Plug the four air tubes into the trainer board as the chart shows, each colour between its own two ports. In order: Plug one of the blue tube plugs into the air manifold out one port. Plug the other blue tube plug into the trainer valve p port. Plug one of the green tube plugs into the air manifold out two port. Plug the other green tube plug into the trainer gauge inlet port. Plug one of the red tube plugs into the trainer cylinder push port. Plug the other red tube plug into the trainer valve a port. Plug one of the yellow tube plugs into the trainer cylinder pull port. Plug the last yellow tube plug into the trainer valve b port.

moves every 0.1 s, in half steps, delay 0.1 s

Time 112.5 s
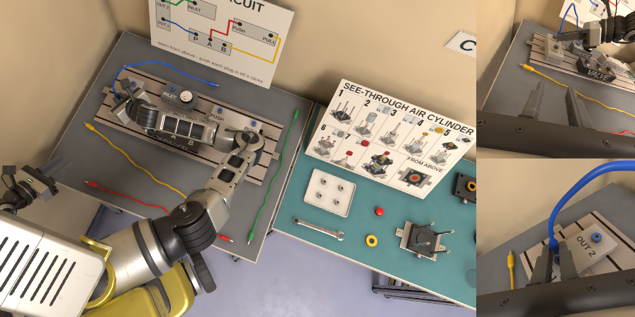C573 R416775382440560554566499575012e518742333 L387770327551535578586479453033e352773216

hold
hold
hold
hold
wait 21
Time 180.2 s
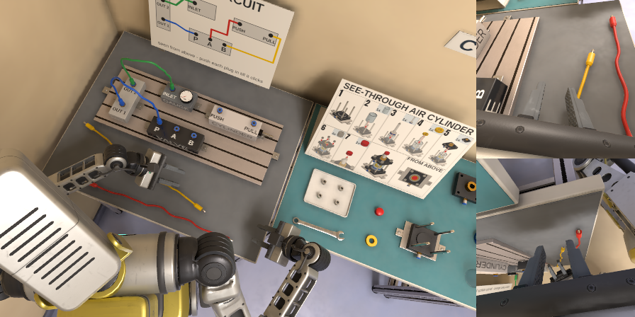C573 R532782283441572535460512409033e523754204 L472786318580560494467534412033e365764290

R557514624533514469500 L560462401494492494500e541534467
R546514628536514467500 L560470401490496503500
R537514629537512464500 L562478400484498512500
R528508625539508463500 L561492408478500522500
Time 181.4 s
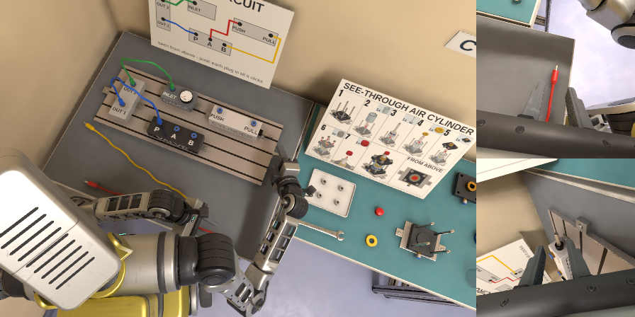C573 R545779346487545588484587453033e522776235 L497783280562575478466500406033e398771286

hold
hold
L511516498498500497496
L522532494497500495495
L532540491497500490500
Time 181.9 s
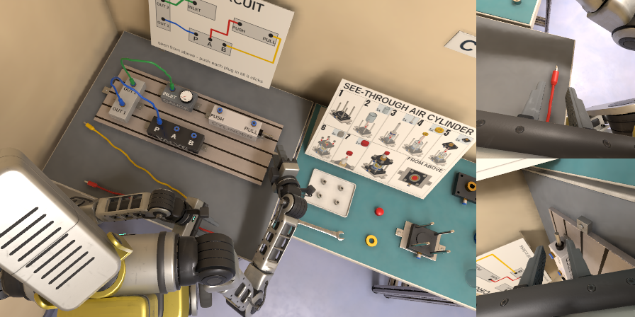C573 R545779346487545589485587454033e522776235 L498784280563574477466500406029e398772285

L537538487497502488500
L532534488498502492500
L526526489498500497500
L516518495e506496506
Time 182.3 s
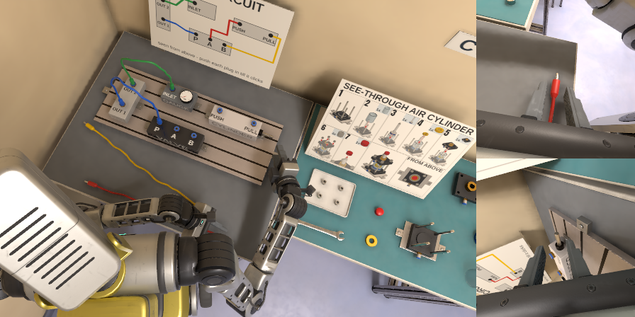C573 R545779346487545589485587454033e522776235 L506792278567570475465500406028e400774281

L510510497e499492514
Le499494510
hold
hold
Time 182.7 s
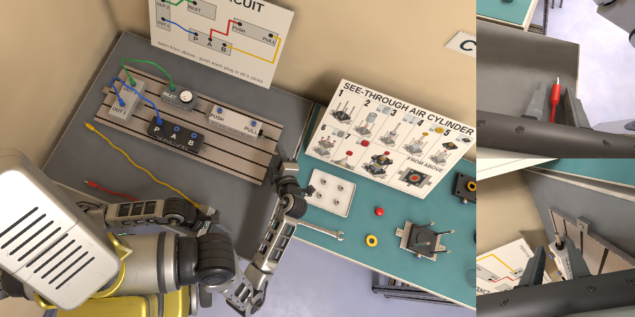C573 R545779346487545589485587454033e521776235 L508795277568569475465500406028e401773282

L500500500500500500472
hold
hold
hold
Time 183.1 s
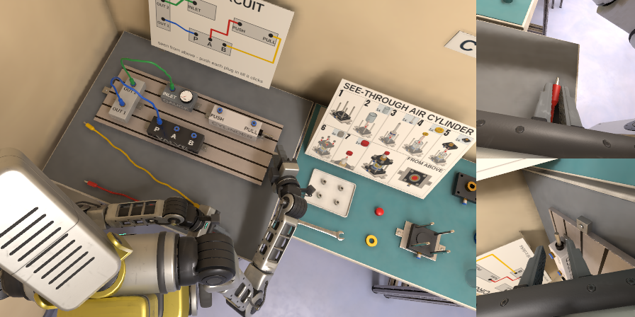C573 R545779346487545589485587454033e521776235 L508795277568569475465500406012e401773282

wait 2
L499480503509504499500
L499460505518506499500
L495442515532512502500
L494430525543518502500
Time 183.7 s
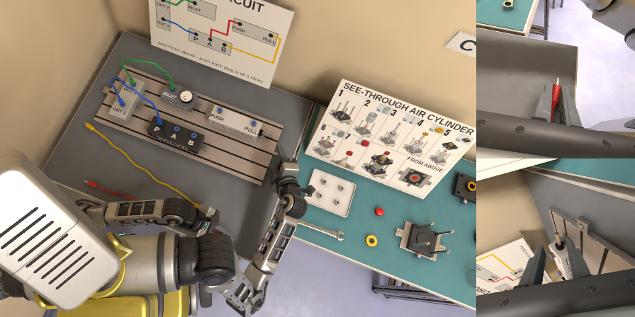C573 R545779346487545589485587454033e521776235 L508791277568570478463506407012e402771284

L492422537549522504500
L488422547550524505500
L485424558550524505500
L483426566548524506500e507436554
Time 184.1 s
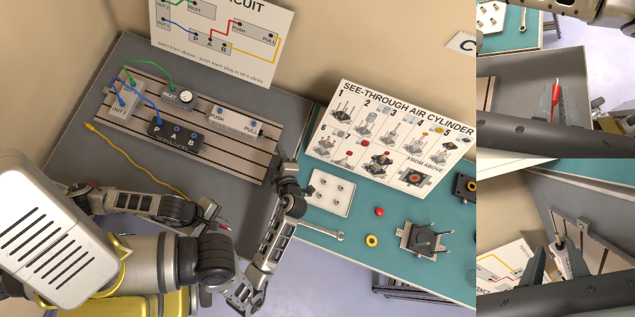C573 R545779346487545589485587454033e521776235 L506777284564577492451532419012e405760297

L481430574546526507500e502434550
L481434581547526509500e495430550
L479440589546528510500e485428546
L476444593544528511500e477434539
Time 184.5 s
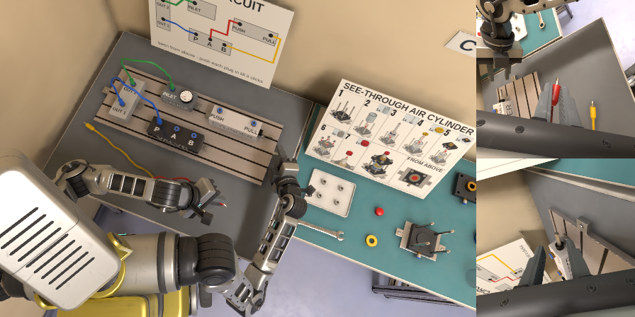C573 R545780346487545589485587454033e521776235 L502759301559580511434556450012e405746309

L477452598545528513500
L477460602545528513500
L479470606543530514500
L477482607542532517500
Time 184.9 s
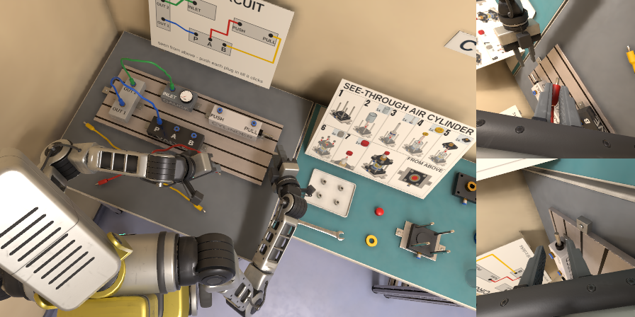C573 R545779346487545589485587454033e521776235 L497748322555579525421560485012e400732316

L480494607542532517500e474470511
L484504607542532517500e481480507
L490518604541532518500e489484504
L492530600539532519500e495488503
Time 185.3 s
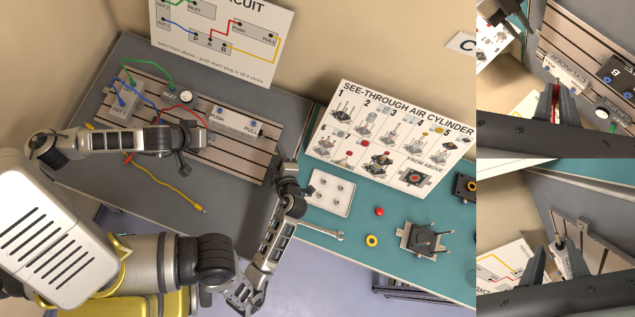C573 R545779346487545589485587454033e521776235 L493746342553577535416550518012e394724319

L499544596540534520500e504498500
L507558591540534520500
L519572582538534521500
L526582571536534521500
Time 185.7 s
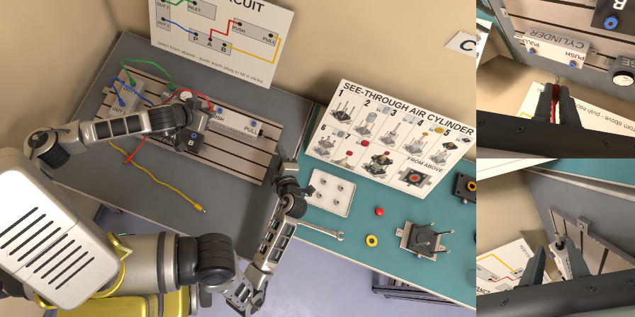C573 R545779346487545589485587454033e521776235 L492756366552572545420524554012e395723319

L528572551528528516500
L523552531519520512500
L514528512510510506500
hold
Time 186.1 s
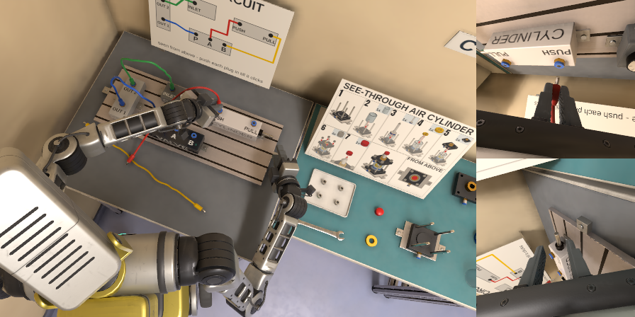C573 R545780346487545589485587454033e521776235 L497770379553569549431501572012e405726317

hold
L501500497
hold
hold
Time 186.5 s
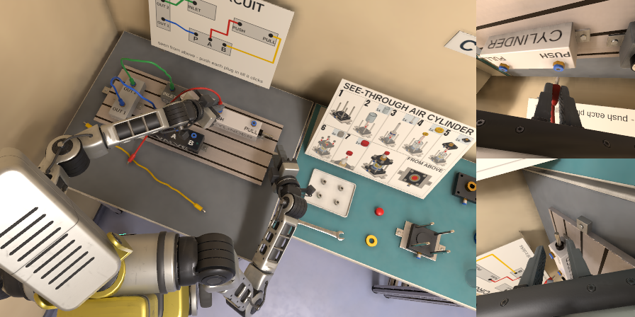C573 R545779346487545589485587454033e521776235 L498771379553568550432500573012e406727316

hold
L499506498498500501500
L499512498
L499514498
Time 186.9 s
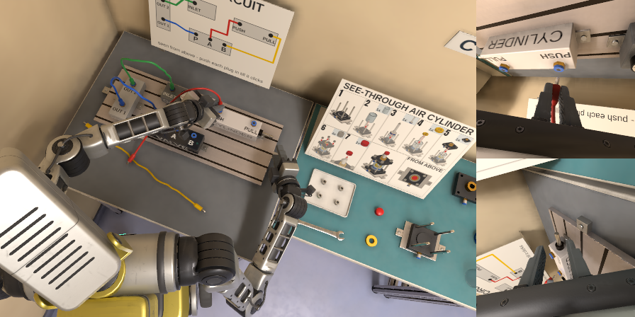C573 R545779346487545589485587454033e521776235 L498772379553569549432500573012e406727316

L500512500501500502500
L500510500
L500512500
L500514500
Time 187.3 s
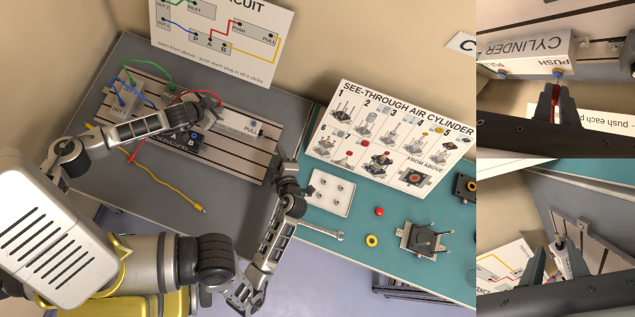C573 R545779346487545589485587454033e521776235 L498774379553569549432499573012e407728316

L499518498
L499526498
L500532500
L498530501
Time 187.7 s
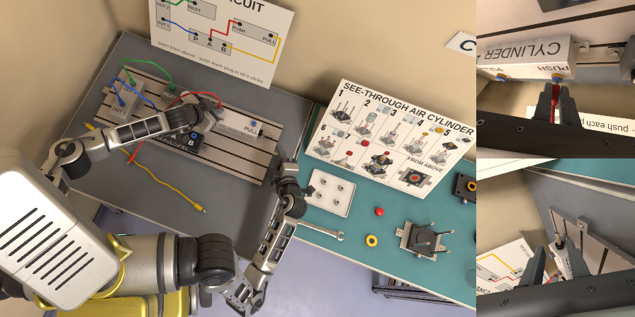C573 R545779345487545589485587454033e521776235 L498777378553569550432499573012e407729316

L498536501
L497530499
L497528499
L498518501
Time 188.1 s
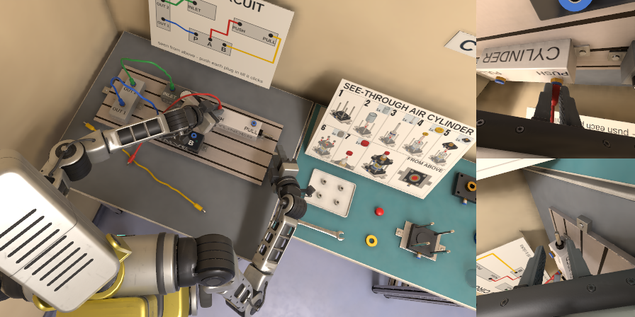C573 R545779345487544589485587454033e521776235 L498778378554567551432499573012e407730315

L499508503
L501502502
L501498502
L501496502
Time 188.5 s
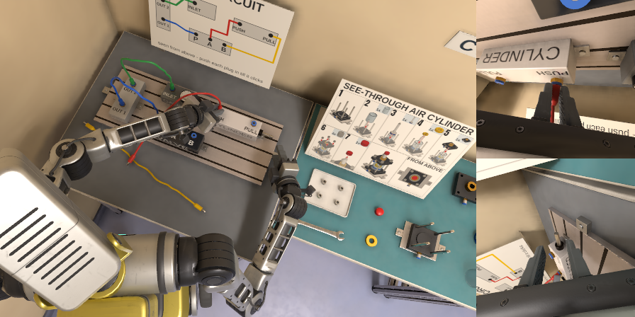C573 R545780345487545589485587454033e521776235 L498778378553569550432499573012e407730315

hold
L501496502500500500500
hold
L500500500
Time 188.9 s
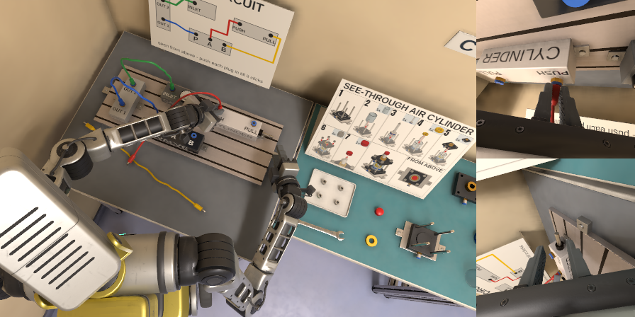C573 R545779346487545589485587454033e521776235 L498778378552570549432500573012e407729315

hold
hold
hold
L500500500500500500521
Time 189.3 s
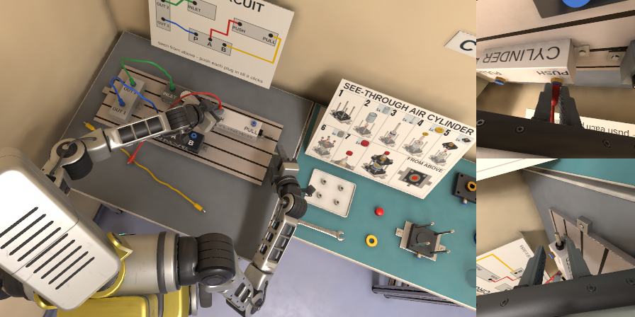C573 R545779346487545589485587454033e521776235 L498778378553569549432500573012e407729315

hold
hold
hold
L499500498
L488484488
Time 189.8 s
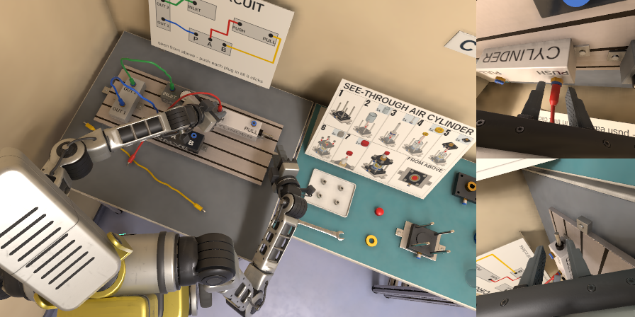C573 R545779346487545589485587454033e521776235 L498778378553569549432500573033e407729315

L471464475498500501500
L462458467492500507500
L459462466485498514500
L442464458476498522500
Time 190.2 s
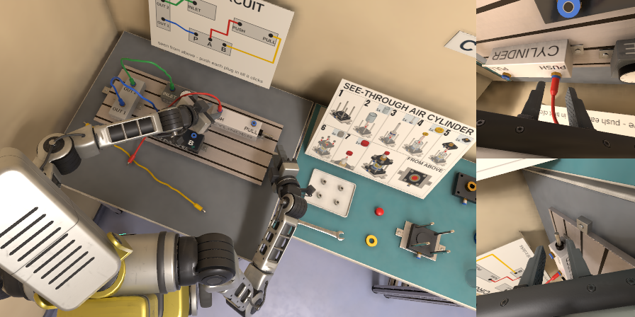C573 R545779346487545589485587454033e521776235 L493772374551571548432500573033e399726318

L414466446466496529500
L394476440461496532500
L387488439460496535500
L385502443459496536500
